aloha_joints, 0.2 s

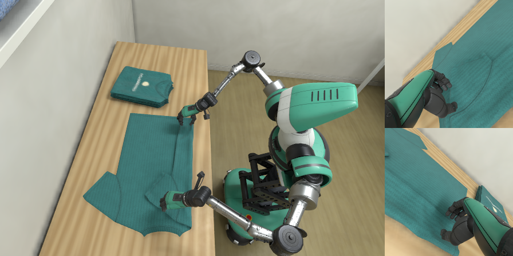R joints -45 128 54 112 67 -54 68, 584 -189 66, 1 0 -100, 100 1 1, 35, tips 15 22 124, 21 72 126, 4 72 125, -13 72 122, -27 74 109. L joints 104 64 -89 96 74 -55 26, 635 285 71, 2 -1 -100, -98 19 -3, 38, tips 15 -20 124, 21 -74 125, 4 -74 126, -12 -74 122, -28 -76 109. Torso joints 154. Base. Camera 662 675 1134, -8 -61 -79, -99 -1 11
[1.815, 1.110, -1.562, 1.667, 1.300, -0.955, 0.448, 0.40, 0.015, -0.020, 0.124, 0.021, -0.074, 0.125, 0.004, -0.074, 0.126, -0.012, -0.074, 0.122, -0.028, -0.076, 0.109, -0.791, 2.234, 0.942, 1.950, 1.174, -0.937, 1.185, 0.37, 0.015, 0.022, 0.124, 0.021, 0.072, 0.126, 0.004, 0.072, 0.125, -0.013, 0.072, 0.122, -0.027, 0.074, 0.109, 0.154, 0.000, 0.000, 0.000]

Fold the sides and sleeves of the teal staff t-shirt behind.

[1.831, 1.004, -1.576, 1.499, 1.415, -0.923, 0.270, 0.41, 0.015, -0.020, 0.124, 0.021, -0.074, 0.125, 0.004, -0.074, 0.125, -0.012, -0.075, 0.122, -0.028, -0.076, 0.109, -0.811, 2.218, 0.957, 1.894, 1.200, -0.920, 1.111, 0.37, 0.015, 0.021, 0.124, 0.021, 0.073, 0.125, 0.003, 0.073, 0.126, -0.013, 0.072, 0.122, -0.028, 0.074, 0.109, 0.154, 0.000, 0.000, 0.000]
